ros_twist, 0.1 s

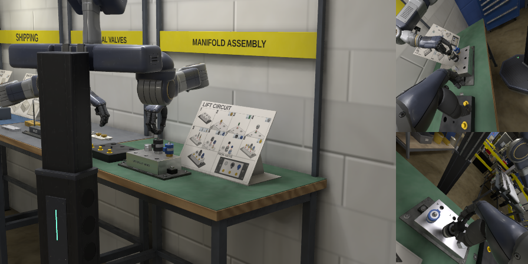R 483 28 166, 0 0 -100, -97 24 0, 22, tips 15 29 124, 24 65 125, 6 67 125, -10 43 56, -22 42 51. L 433 308 180, 0 0 -100, -12 99 0, 50, tips 15 -14 125, 24 -79 125, 7 -79 125, -10 -40 66, -22 -39 60. Base. Camera -1443 -1138 571, 88 45 -18, 45 -89 0

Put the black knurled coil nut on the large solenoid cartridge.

right_twist: {linear: {x: -0.007, y: -0.009, z: -0.016}, angular: {x: 0.00, y: 0.00, z: 0.00}}
right_gripper: {position: 0.008}
right_thumb: {thumb_x: 0.000, thumb_y: 0.000, thumb_z: 0.000}
right_index: {index_x: 0.000, index_y: 0.000, index_z: 0.000}
right_middle: {middle_x: 0.000, middle_y: 0.000, middle_z: 0.000}
right_ring: {ring_x: 0.000, ring_y: 0.000, ring_z: 0.000}
right_little: {little_x: 0.000, little_y: 0.000, little_z: 0.000}
left_twist: {linear: {x: 0.000, y: 0.000, z: 0.000}, angular: {x: 0.00, y: 0.00, z: 0.00}}
left_gripper: {position: 0.050}
left_thumb: {thumb_x: 0.000, thumb_y: 0.000, thumb_z: 0.000}
left_index: {index_x: 0.000, index_y: 0.000, index_z: 0.000}
left_middle: {middle_x: 0.000, middle_y: 0.000, middle_z: 0.000}
left_ring: {ring_x: 0.000, ring_y: 0.000, ring_z: 0.000}
left_little: {little_x: 0.000, little_y: 0.000, little_z: 0.000}
cmd_vel: {linear: {x: 0.000, y: 0.000}, angular: {z: 0.00}}
